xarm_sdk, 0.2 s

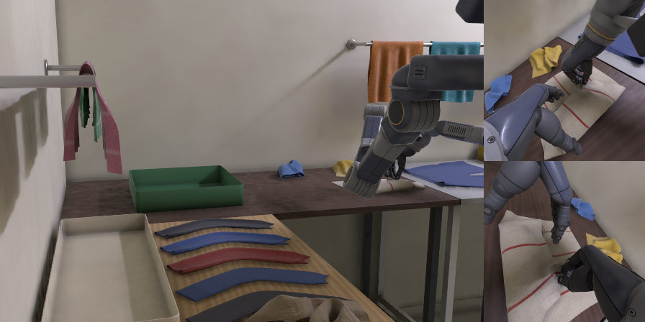R 617 -69 20, -9 8 -99, 68 73 0, 0, tips 14 41 125, 22 51 126, 4 48 126, -13 47 121, -27 49 109. L 554 22 67, -19 -16 -97, -96 21 15, 96, tips 15 12 123, 21 -106 124, 4 -106 125, -12 -107 122, -28 -105 102. Base. Camera -1116 980 468, 95 -25 -19, -26 -97 0
right.set_servo_cartesian([617.4, -68.6, 19.9, -179.8, -7.1, 137.2])
right.set_gripper_position(0)
right.move_thumb(14.0, 40.8, 125.1)
right.move_index(22.2, 51.2, 125.9)
right.move_middle(4.5, 47.7, 125.6)
right.move_ring(-12.7, 47.2, 121.4)
right.move_little(-27.1, 48.9, 108.7)
left.set_servo_cartesian([554.1, 21.6, 66.6, 171.0, -11.2, -100.8])
left.set_gripper_position(850)
left.move_thumb(14.9, 12.1, 122.8)
left.move_index(21.2, -105.8, 123.9)
left.move_middle(3.9, -106.2, 125.0)
left.move_ring(-12.2, -106.5, 121.5)
left.move_little(-28.4, -104.5, 102.2)
base.move(0.0, 0.0, 0.0)

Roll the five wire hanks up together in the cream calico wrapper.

right.set_servo_cartesian([617.6, -68.7, 20.1, -180.0, -6.7, 137.7])
right.move_thumb(16.3, 57.2, 119.2)
right.move_index(20.4, 41.7, 122.4)
right.move_middle(4.3, 43.2, 123.2)
right.move_ring(-12.7, 47.6, 121.6)
right.move_little(-27.0, 48.9, 108.7)
left.set_servo_cartesian([551.2, 19.0, 66.0, 170.4, -11.6, -100.3])
left.move_thumb(14.9, 12.3, 122.8)
left.move_index(21.1, -105.9, 123.6)
left.move_middle(4.0, -106.5, 124.6)
left.move_ring(-12.1, -106.2, 122.0)
left.move_little(-28.3, -104.7, 102.2)
base.move(0.1, 0.1, 0.0)
